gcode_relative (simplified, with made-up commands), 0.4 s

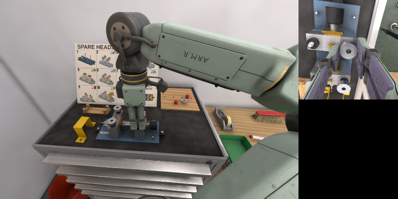R 495 59 1069, 0 0 -100, -99 -10 0, 28. Base. Camera 243 6 1347, 79 5 -61, 7 -100 0

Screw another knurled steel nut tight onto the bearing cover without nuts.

G91 G1 X0.4 Y-0.2 Z-0.1 A0.0 B0.0 C-0.6 S38.1
